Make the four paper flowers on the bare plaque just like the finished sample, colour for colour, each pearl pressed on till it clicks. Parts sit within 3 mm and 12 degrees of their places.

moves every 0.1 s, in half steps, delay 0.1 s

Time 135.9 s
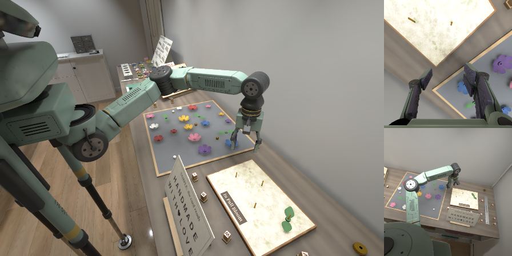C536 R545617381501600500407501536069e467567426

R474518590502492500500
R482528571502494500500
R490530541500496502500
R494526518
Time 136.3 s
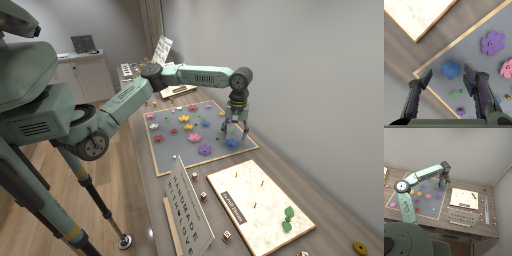C536 R540621400501600500405501531069e457568435

R498514502
R500506500
hold
hold
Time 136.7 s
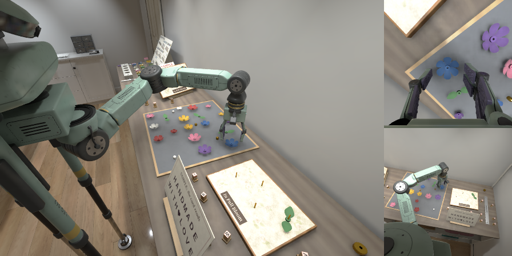C536 R539624402500600500404500530069e456569436

R502510500
R502522500
R502532500
R500532500
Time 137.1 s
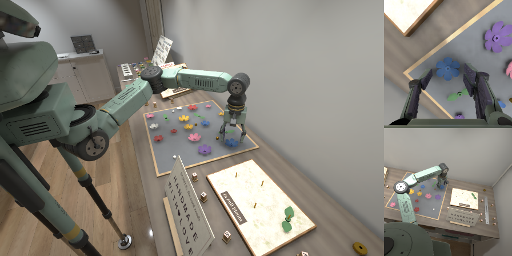C536 R540627403500600500404500530069e456571436

R498524500
R500514500
R500506500
hold
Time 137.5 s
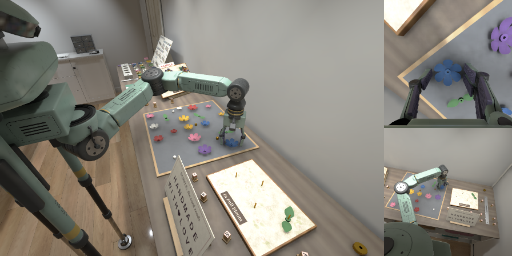C536 R540631403500600500404500530069e456573437

R500500500500500500486
hold
hold
hold
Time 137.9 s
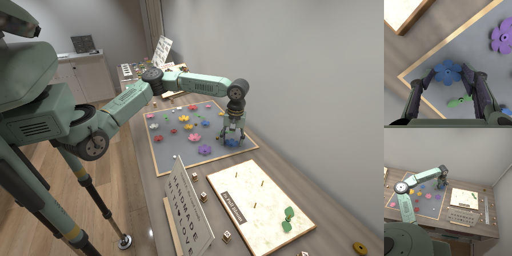C536 R540631403500600500404500530061e456573437

hold
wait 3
R500490500
R500480500
R500470500
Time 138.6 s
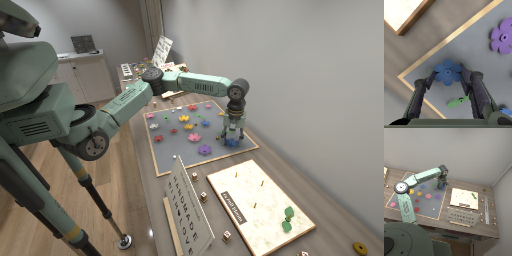C536 R540631403500600500404500530055e456573437

R500468500
R500470500
R500476500
R500488500
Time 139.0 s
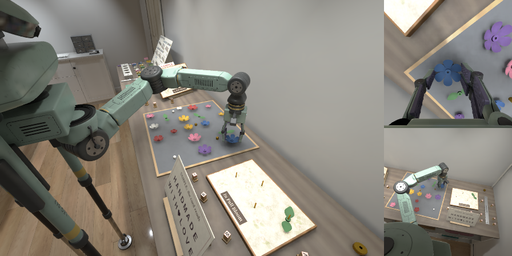C536 R540625403500600500404500530055e456570436

R500496500
hold
hold
R503496490
R506492476500498500500
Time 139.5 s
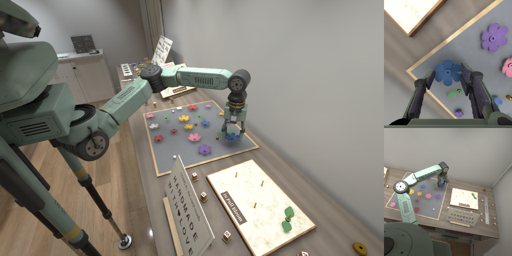C536 R540623402500600500404500530055e456569436

R514484451500494500500
R520478432500492500500
R526476408500490500500
R530478396500490498500
